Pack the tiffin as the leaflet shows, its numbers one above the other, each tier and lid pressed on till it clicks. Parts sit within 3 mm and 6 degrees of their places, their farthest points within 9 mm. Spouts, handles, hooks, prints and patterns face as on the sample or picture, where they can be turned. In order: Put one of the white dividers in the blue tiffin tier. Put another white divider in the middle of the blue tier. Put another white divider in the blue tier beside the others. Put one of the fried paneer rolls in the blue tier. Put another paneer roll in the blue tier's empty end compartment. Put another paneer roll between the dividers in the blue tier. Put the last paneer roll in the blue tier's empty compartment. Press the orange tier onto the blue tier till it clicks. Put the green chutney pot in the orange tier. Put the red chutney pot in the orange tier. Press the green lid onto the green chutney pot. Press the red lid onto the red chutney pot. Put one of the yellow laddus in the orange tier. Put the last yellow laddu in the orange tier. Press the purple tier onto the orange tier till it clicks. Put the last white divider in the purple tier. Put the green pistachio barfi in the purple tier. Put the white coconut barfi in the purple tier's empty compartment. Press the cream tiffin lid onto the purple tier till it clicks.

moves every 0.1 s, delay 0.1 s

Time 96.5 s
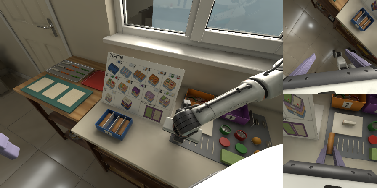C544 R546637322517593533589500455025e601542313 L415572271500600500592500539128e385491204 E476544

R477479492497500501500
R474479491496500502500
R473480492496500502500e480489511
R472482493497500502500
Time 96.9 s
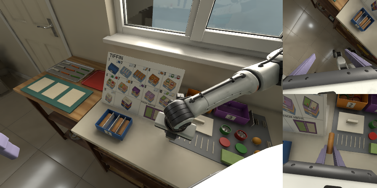C544 R534627318514595528589500455025e593538318 L415572271500600500592500539128e385491204 E476544

R470484496497500502500
R468485498496500501500
R467487499496499502500
R467490501496499502500
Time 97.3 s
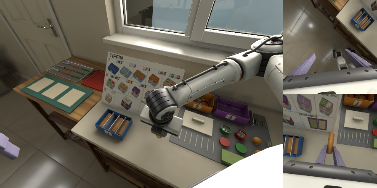C544 R521621317512596523589500455025e584536321 L415572271500600500592500539128e385491204 E476544

R467492503496500502500
R466493504496500502500e475496506
R466494505497499502500e476495504
R466494506497499502500
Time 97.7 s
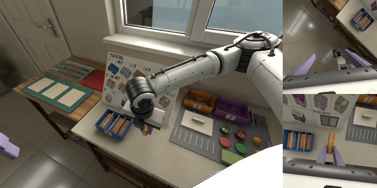C544 R506617319509598517590499455025e573535324 L415572271500600500592500539128e385491204 E476544

R466493506497500502500
R466494506497500502500
R467495507496500503500
R467496508496500503500
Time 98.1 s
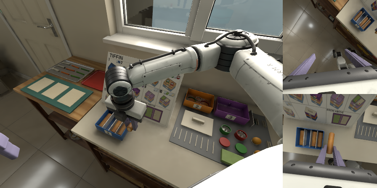C544 R491614321507599512590499456025e561535326 L415572271500600500592500539128e385491204 E476544

R467498510497499502500
R468499512497499502500
R469501514497500503500
R471503517497500503500e477502497
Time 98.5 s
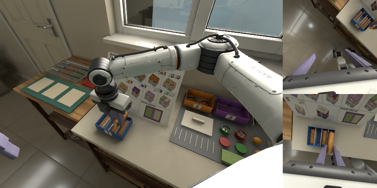C544 R475614327503600505590500456025e548537325 L415572271500600500592500539128e385491204 E476544

R472505519497500502500 Le500501500
R474506519497500502500
R481512514498499502500
R490517509
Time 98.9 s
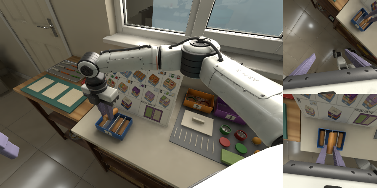C544 R464617335501600500590499457025e537539322 L415572271500600500592500539128e385491204 E476544

R496511505500500501500
hold
hold
hold
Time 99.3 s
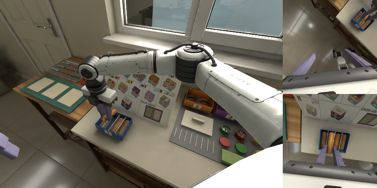C544 R463620336500600500590500457025e536541322 L415572271500600500592500539128e385491204 E476544

R499508500
R499517500
R500523500
R501523501
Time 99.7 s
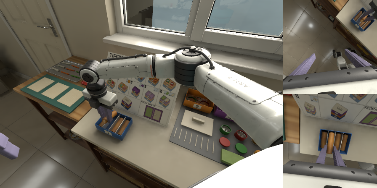C544 R463625336500600500590500457025e536543322 L415572271500600500592500539128e385491204 E476544

R501519502
R500513501500500500512
R500507500
hold
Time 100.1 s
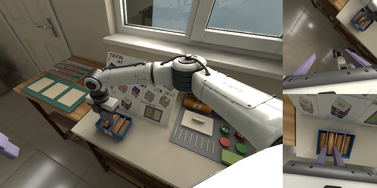C544 R463633337500600500590500457025e535548321 L415572271500600500592500539128e385491204 E476544

hold
hold
hold
R500493501500500500463
R499488502
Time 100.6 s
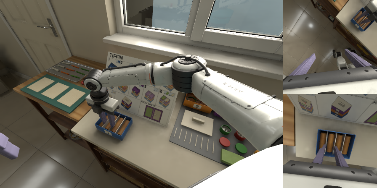C544 R463633337500600500590500457037e535548321 L415572271500600500592500539128e385491204 E476544

R496490507
R492495512
R490498516
R490500516
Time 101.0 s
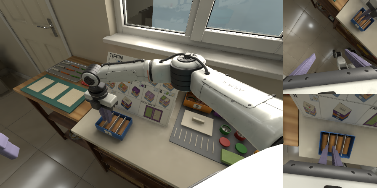C544 R462629340500600500590500457005e533546320 L415572271500600500592500539128e385491204 E476544

R492500514501500500500
R494500511
R497500506
hold
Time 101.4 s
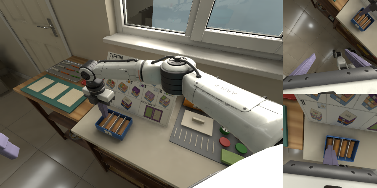C544 R458629346500600500590500457000e526547317 L415572271500600500592500539128e385491204 E476544

hold
R500506501
R500511501
R500512500
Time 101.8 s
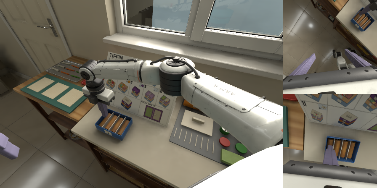C544 R458630346500600500590500457000e525549317 L415572271500600500592500539128e385491204 E476544

R500510500
R500508500
R500505500
hold
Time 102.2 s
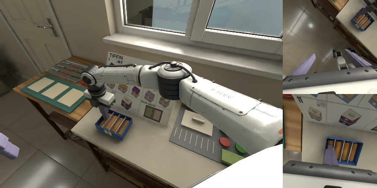C544 R458634346500600500590500457000e525550316 L415572271500600500592500539128e385491204 E476544

R500502499
R499501498
R498501496
R497500495
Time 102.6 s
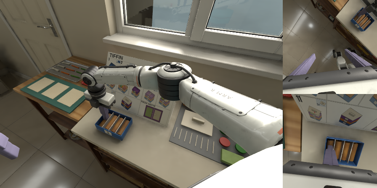C544 R458635346500600500590500457000e525551316 L415572271500600500592500539128e385491204 E476544

R498501496
R499501498
R500500499
R500495499
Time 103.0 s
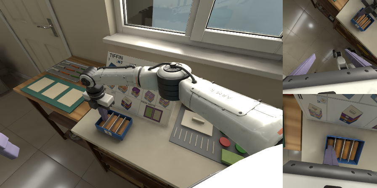C544 R457635345500600500590500457000e524551316 L415572271500600500592500539128e385491204 E476544

R500489501500500500540
R501484505e502489503
R504485508e503490503
R507490514e501493503
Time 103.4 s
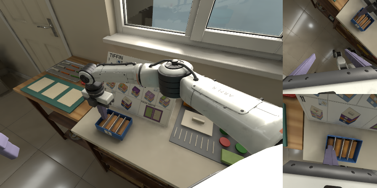C544 R457630346500600501590500457013e526547317 L415572271500600500592500539128e385491204 E476544

R508495517
R507497514
R505498510
hold
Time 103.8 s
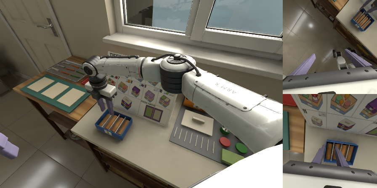C544 R460627351500600500590500457040e526546318 L415572271500600500592500539128e385491204 E476544

R500500501
hold
hold
R496501492500500500460 Le499495501
R492502484
